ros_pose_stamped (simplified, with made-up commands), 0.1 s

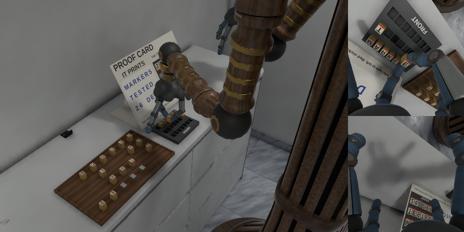R 569 -350 1122, 0 0 -100, 0 100 0, 195, tips 0 -110 179, 109 0 179, 0 109 179, -109 0 179. L 507 119 977, 0 1 -100, -98 -21 0, 17, tips 0 18 179, 137 0 164, 0 -18 179, -137 0 164. Camera -300 833 1826, 58 -53 -62, -67 -74 1
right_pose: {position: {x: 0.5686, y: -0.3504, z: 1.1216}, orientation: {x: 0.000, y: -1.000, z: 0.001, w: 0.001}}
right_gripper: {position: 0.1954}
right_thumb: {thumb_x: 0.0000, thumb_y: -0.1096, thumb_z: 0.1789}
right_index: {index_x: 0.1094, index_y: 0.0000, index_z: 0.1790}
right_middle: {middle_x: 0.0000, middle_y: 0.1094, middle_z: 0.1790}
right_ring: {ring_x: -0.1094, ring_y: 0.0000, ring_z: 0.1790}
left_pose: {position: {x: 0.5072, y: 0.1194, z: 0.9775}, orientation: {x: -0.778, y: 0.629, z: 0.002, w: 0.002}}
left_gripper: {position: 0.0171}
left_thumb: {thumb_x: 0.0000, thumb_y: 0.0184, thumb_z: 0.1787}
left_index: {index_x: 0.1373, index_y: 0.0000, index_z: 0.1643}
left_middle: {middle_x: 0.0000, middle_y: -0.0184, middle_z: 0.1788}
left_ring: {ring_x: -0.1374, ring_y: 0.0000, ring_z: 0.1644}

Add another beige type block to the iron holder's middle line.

right_pose: {position: {x: 0.5686, y: -0.3506, z: 1.1215}, orientation: {x: 0.000, y: -1.000, z: 0.001, w: 0.001}}
left_pose: {position: {x: 0.5137, y: 0.0727, z: 0.9758}, orientation: {x: -0.777, y: 0.629, z: 0.000, w: 0.001}}
left_gripper: {position: 0.0026}
left_thumb: {thumb_x: 0.0000, thumb_y: 0.0165, thumb_z: 0.1778}
left_index: {index_x: 0.1374, index_y: 0.0000, index_z: 0.1643}
left_middle: {middle_x: 0.0000, middle_y: -0.0150, middle_z: 0.1770}
left_ring: {ring_x: -0.1371, ring_y: 0.0000, ring_z: 0.1646}
